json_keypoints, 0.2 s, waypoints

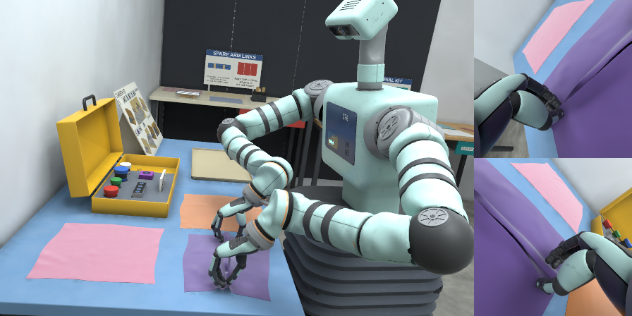R 383 57 12, 0 0 -100, 99 -16 0, 26, tips 12 17 104, 18 55 105, 4 56 105. L 414 243 11, 0 0 -100, -99 16 0, 0, tips 14 -36 102, 17 -48 104, 3 -48 104. Base. Camera 566 955 488, -19 -94 -28, -98 17 11
{"right": {"points": [383.2, 57.1, 132.1, 360.8, 60.5, 12.1, 406.0, 53.2, 12.2], "thumb": [12.4, 17.4, 104.2], "index": [17.8, 55.0, 105.0], "middle": [3.5, 56.5, 104.8]}, "left": {"points": [413.2, 243.0, 131.4, 403.7, 244.4, 11.4, 423.5, 241.2, 11.5], "thumb": [14.1, -35.5, 101.6], "index": [17.4, -47.7, 104.1], "middle": [3.1, -48.0, 104.1]}, "base": [0.0, 0.0, 0.000]}

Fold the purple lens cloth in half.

{"right": {"points": [383.3, 57.3, 130.6, 364.7, 59.7, 10.6, 401.9, 53.7, 10.6], "thumb": [12.4, 22.4, 104.2], "index": [17.8, 51.0, 105.0], "middle": [3.5, 52.5, 104.8]}, "left": {"points": [413.5, 243.7, 128.7, 403.5, 245.3, 8.8, 423.3, 242.1, 8.7], "thumb": [15.1, -47.5, 96.6], "index": [17.4, -37.7, 100.1], "middle": [4.1, -42.0, 102.1]}, "base": [0.1, 0.1, 0.000]}
